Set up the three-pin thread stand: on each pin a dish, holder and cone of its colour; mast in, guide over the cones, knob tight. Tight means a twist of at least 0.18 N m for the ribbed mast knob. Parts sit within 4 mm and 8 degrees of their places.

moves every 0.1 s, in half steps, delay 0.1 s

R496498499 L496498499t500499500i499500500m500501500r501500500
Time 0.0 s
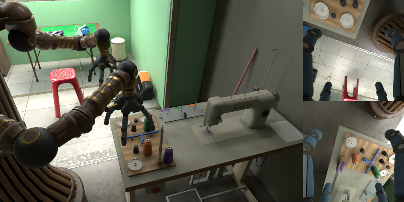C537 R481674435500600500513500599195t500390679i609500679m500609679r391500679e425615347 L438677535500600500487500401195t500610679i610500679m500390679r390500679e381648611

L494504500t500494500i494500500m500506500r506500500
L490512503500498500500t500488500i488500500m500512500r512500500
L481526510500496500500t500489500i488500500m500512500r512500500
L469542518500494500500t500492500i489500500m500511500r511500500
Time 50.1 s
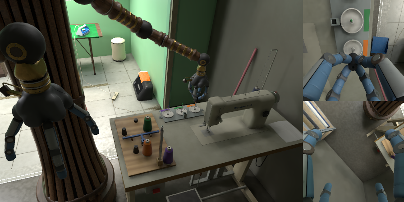C537 R438614352500600500590500544195t500390679i609500679m500609679r391500679e334555349 L588723562500600500413500550019t500518678i520500678m500479679r481500678e492610577

L496552500
L496556500
L497550501
L497534501t500485491m499522487
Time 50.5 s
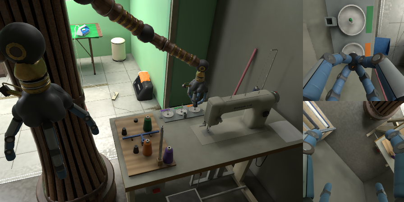C537 R438614352500600500590500544195t500390679i609500679m500609679r391500679e334555349 L587734562500600500413500550019t500518678i520500678m500479679r481500678e495614569

L497516501
L497504501
hold
hold
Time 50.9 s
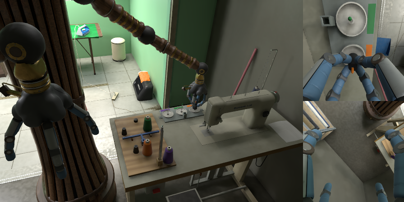C537 R438614352500600500590500544195t500390679i609500679m500609679r391500679e334555349 L587736562501600500413501550018t500517678i520500678m500479679r481500678e496615567

hold
L497500501t500489494i488500494m499517491r514500493
L496498500t500496498i496500498m500506497r505500498
Lt500501500i501500500m500499500r499500500
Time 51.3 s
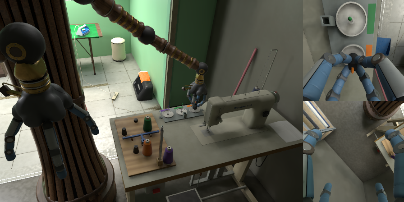C537 R438614352500600500590500544195t500390679i609500679m500609679r391500679e334555349 L587736562501600500413501550020t500518678i521500678m500478679r481500679e496615568

L497494501t500501500i501500500m500499500r499500500
L497484501t500502500i502500500m500499500r498500500
L496470500t500502499m500498499r498500499
L488452497t500506499i506500499m500495499r494500499
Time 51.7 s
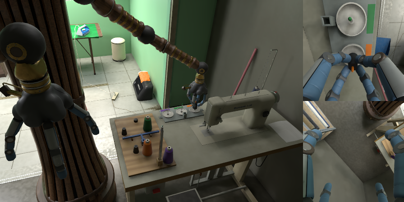C537 R438614352500600500590500544195t500390679i609500679m500609679r391500679e334555349 L587733561501600500413500550024t500520678i523500679m500477679r479500679e494614570

L475444492t500512500i511500500m500490500r489500500
L448448479t500516501i516500500m500485500r484500500
L423458467t500513501i512500501r487500501
L409468459
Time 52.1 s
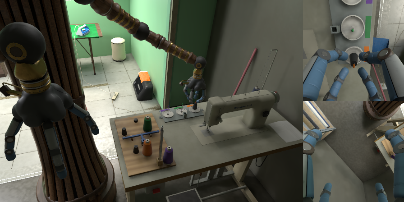C537 R438614352500600500590500544195t500390679i609500679m500609679r391500679e334555349 L575722556502600501413501550056t500538679i538500678m500462678r463500679e482614582

L404474454
L403478451
L405480452
L406480450
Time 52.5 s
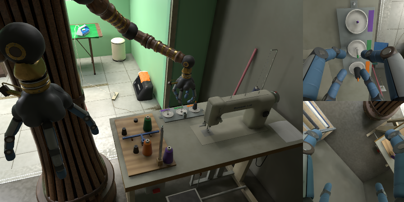C537 R438614352500600500590500544195t500390679i609500679m500609679r391500679e334555349 L555717546502600500413501550059t500539679i539500679m500461678r462500679e466617590

L405482447
L405484447
L405484447
L405486445
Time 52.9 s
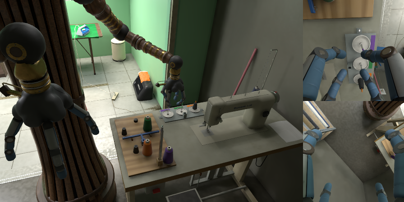C537 R438614352500600500590500544195t500390679i609500679m500609679r391500679e334555349 L538714535502600500413501550059t500539679i539500679m500461679r462500679e452620593

L405488445e462508504
L405490445
L405492447
L405494445
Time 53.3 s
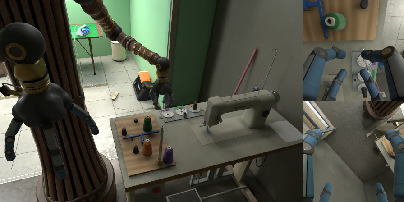C537 R438614352500600500590500544195t500390679i609500679m500609679r391500679e334555349 L518712523502600500413501550059t500539679i539500679m500461679r461500679e441622594

L405496445
L405502447e476508495
L407506448
L408510451
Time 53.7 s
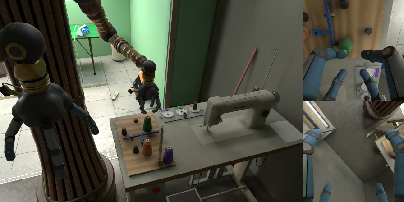C537 R438614352500600500590500544195t500390679i609500679m500609679r391500679e334555349 L497712512501600500413501550059t500539679i539500679m500461679r461500679e434624593

L406516450
L405522452e484514487
L408528455e488512487
L416534462
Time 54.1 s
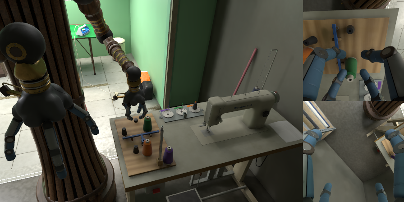C537 R438614352500600500590500544195t500390679i609500679m500609679r391500679e335555349 L475718500501600500413501550059t500539679i539500679m500461679r461500679e428627591

L425536468
L446530479
L468520487499500502500
L484510496
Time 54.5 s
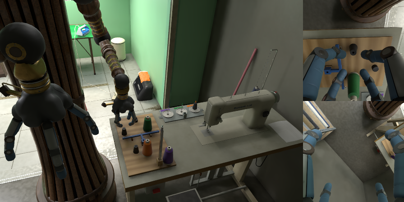C537 R438614352500600500590500544195t500390679i609500679m500609679r391500679e335555349 L465724495501600500413500550059t500539679i539500679m500461679r461500679e425629589

hold
hold
hold
L497510501t500498500i498500500m500502500r503500500
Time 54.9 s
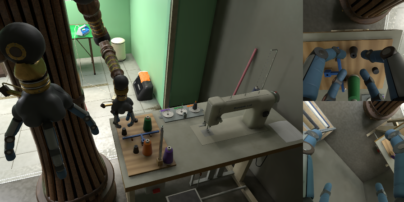C537 R438614352500600500590500544195t500390679i609500679m500609679r391500679e335555349 L465724495500600500413500550059t500539679i539500679m500461679r462500679e425629588

L497524501t500495500i495500500m500504500r505500500
L499542502r505500500
L499552502t500496500i495500500m500504500r505500500e510512485
L500548500499502502500t500496500i495500500m500504500r505500500
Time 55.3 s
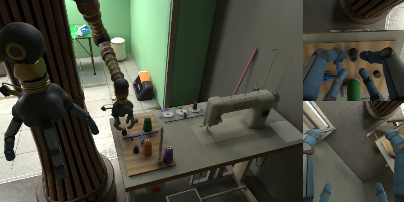C537 R438614352500600500590500544195t500390679i609500679m500609679r391500679e335555349 L465733495500600500413500550050t500534679i534500679m500465679r467500679e426631587

L498536499t500496500i495500500m500504500r505500500
L497524501t500496500i495500500m500504500r506500500
L497514503t500496500i495500500m500504500r506500500
L497506501t500496500i495500500m500504500r506500500
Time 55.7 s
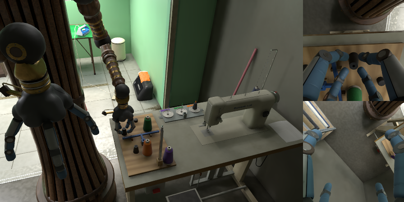C537 R438614352500600500590500544195t500390679i609500679m500609679r391500679e335555349 L465739495499600500414499551040t500529679i528500679m500469679r473500679e426632585

Lt500496500i495500500m500505500r506500500
Lt500496500i495500500m500505500r506500500
L499498502t500496500i495500500m500505500r506500499
Lt500496500i494500500m500505500r506500499
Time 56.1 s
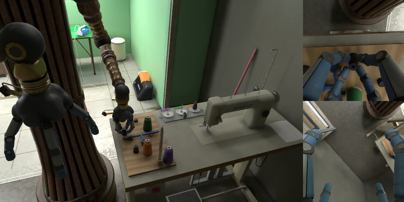C537 R438614352500600500590500544195t500390679i609500679m500609679r391500679e335555349 L465739495499600500414499550028t500523679i523500680m500475679r480500679e426632585

Lt500495500i499500499m500505500r501500499
Lt500495500i500500499m500505500
Lt500501500m500505500
Lt500498498i494500497m500504497r506501497
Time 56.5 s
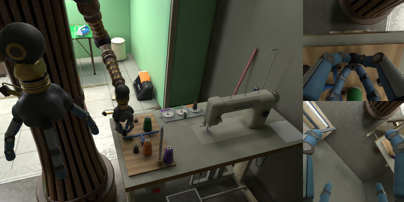C537 R438614352500600500590500544195t500390679i609500679m500609679r391500679e335555349 L465739495499600500414499550022t500521679i523500679m500479680r479499679e426632585

Lt500492495i486500493m500512493r514501493
Lt500486492i480500489m500517489r520500489
Lt500485492i479500489m500519489r521500488
L497494501t500486493r520500489
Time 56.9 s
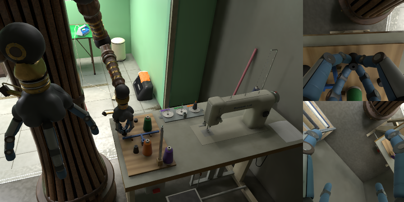C537 R438614352500600500590500544195t500390679i609500679m500609679r391500679e335555349 L465739495499600500414499550019t500519678i520500678m499481678r481500678e426632585

L497486501m501518490
L504478512
L513470531
L527462552
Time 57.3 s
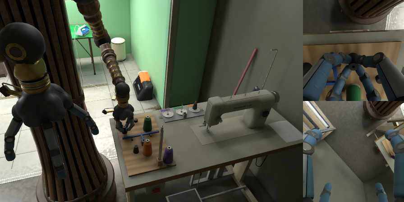C537 R438614352500600500590500544195t500390679i609500679m500609679r391500679e335555349 L468734499499600500414499550019t500519678i520499678m499481678r481500678e426630588

L543456564e505462541
L556458571e512458541
L562460572e516460536
L570464568i481502490e520466532
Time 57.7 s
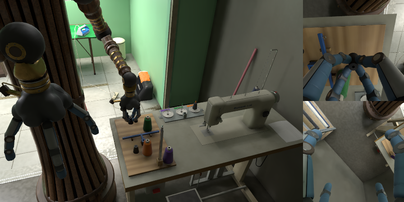C537 R438614352500600500590500544195t500390679i609500679m500609679r391500679e335555349 L478726513499600500414499550019t500519678i520499678m499481678r481500678e427620597

L576466563e525472525
L580470558e510492506
L584474555e500508494
L585478551
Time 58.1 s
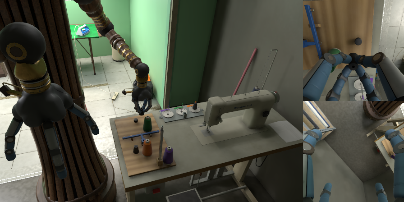C537 R438614352500600500590500544195t500390679i609500679m500609679r391500679e335555349 L499719527499600499414499550019t500519678i520500678m500481678r482500678e430617600

L587480547
L592482545
L595486542e533522476
L594490539e533528470
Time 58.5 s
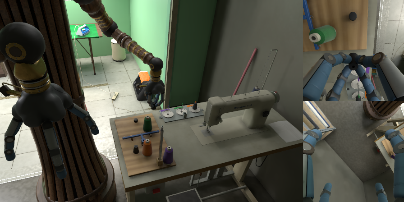C537 R438614352500600500590500544195t500390679i609500679m500609679r391500679e335555349 L520716537498600499414499550019t500519678i520500678m500481678r482500678e438619598

L593492537
L593492537
L596496536
L596498536
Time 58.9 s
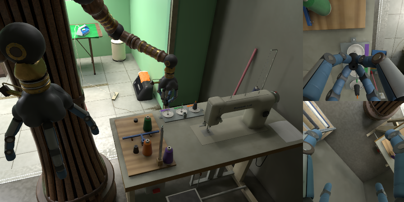C537 R438614352500600500590500544195t500390679i609500679m500609679r391500679e334555349 L541715545498600499414499550019t500519678i520500678m500481678r482500678e451619594

L596500536
L589502535
L579504534t500486492i480503489m502518490r520499489
L558506527
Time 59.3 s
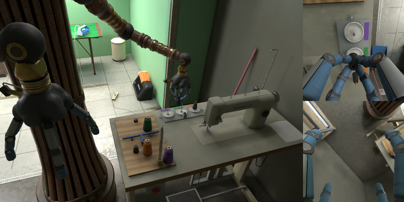C537 R438614352500600500590500544195t500390679i609500679m500609679r391500679e334555349 L558716551498600499414499550019t500519678i520500678m500481678r482500678e466617590

L531510519
L510508508
Lt500488493i483502491m501515492r517500491
L497498501t500490495i486502493m501512494r514500493
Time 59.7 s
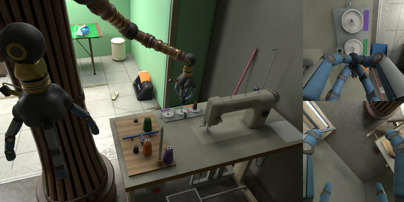C537 R438614352500600500590500544195t500390679i609500679m500609679r391500679e334555349 L563717553499600500414499550019t500519678i520500679m500480678r482499679e470616589

hold
hold
L496506500502500501500
L495514502
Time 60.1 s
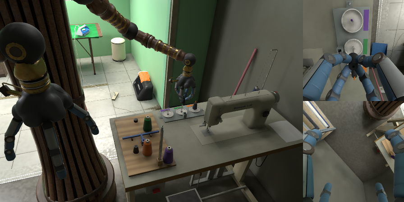C537 R438614352500600500590500544195t500390679i609500679m500609679r391500679e334555349 L563719553499600501414499551020t500519678i520500679m500480678r481499679e470617588

L495520502
L497524503
L497538501
L497552501
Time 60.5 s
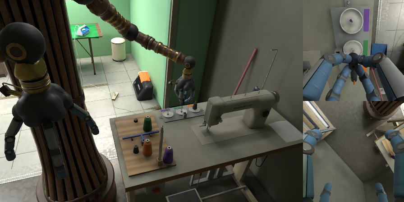C537 R438614352500600500590500544195t500390679i609500679m500609679r391500679e334555349 L563726554498600500414498550020t500519678i520500679m500480678r481499679e471619586

L497556501
L497550501t500488494i484502492m501515492r516500492
L497534501t500487492i482502490m501517490r518500490
L497518501t500486492i480502489m501519490r520501489
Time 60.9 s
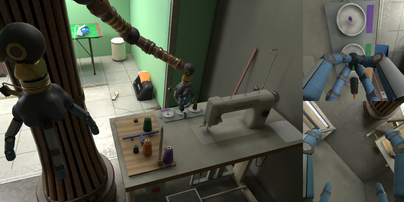C537 R438614352500600500590500544195t500390679i609500679m500609679r391500679e334555349 L563736554498600501414498550019t500519678i521500679m501480678r482499679e472622581

Lt500488493i483502491m501516491r517501491
Lt500489494i485502492m500513493r514501492
Lt500488493i483502491m500515491r516501491
Lt500487492i481502489m500518490r518501489
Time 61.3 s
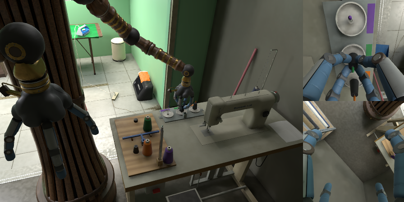C537 R438614352500600500590500544195t500390679i609500679m500609679r391500679e334555349 L563736554499600501414499551019t500519678i521500679m500480678r482499679e472622581

Lt500489494i485501492m500514492r515501492
Lt500496498i495500498m500505498r505500498
L496498500t500501500i501500500m500499500r499500500
Lt500501500i501500500m500498500r499500500
L497496501t500502500i502500500m500498500r498500500
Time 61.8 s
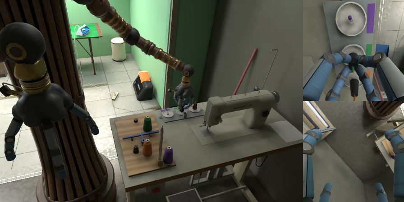C537 R438614352500600500590500544195t500390679i609500679m500609679r391500679e334555349 L563736554499600501414499550022t500521679i522500679m500479679r480499679e472622581

L497482501t500502500i502500500m500498500r498500500
L496466499t500506500i505500500m500495500r493500500
L489444489500502500500t500511500i510500500m500489500r488500500
L477430476t500515500i515500500m500484500r483500500
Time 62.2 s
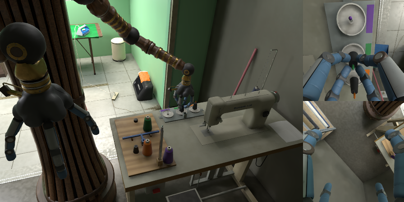C537 R438614352500600500590500544195t500390679i609500679m500609679r391500679e334555349 L563731553499600501414499551031t500525679i526500679m500475678r476499679e471620584

L458432455500502500500
L440444435499506502500
L427456424499508502500r497501500e473502513
L421468422499510502500
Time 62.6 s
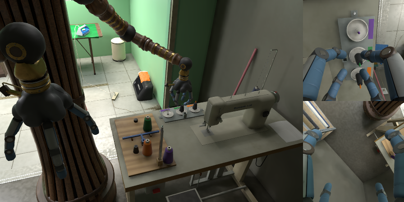C537 R438614352500600500590500544195t500390679i609500679m500609679r391500679e334555349 L551717540499600501416499554058t500538679i539500679m500461678r461500679e463620589

L419478423499512502500t500501500
L417484422499514502500
L415488421500514500500
L415490421498514499500
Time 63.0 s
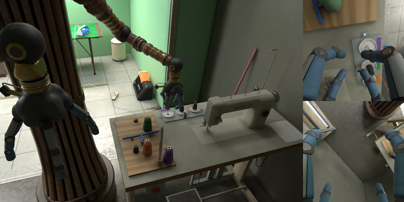C537 R438614352500600500590500544195t500390679i609500679m500609679r391500679e334555349 L536714525500600502421499561059t500539679i539500679m500461678r461500679e456622590

L416494419497514501500e491512490
L418496420499516502500
L420496419499516502500
L421496417499514502500
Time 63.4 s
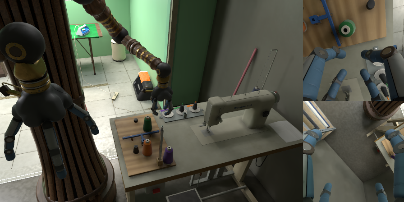C537 R438614352500600500590500544195t500390679i609500679m500609679r391500679e334555349 L518712507500600501428499570059t500539679i539500679m500460678r461500679e454625587

L422498415499514502500
L424500414498514499500e515526463
L427502413500514500500e520528456
L432504411499512502500e520534445
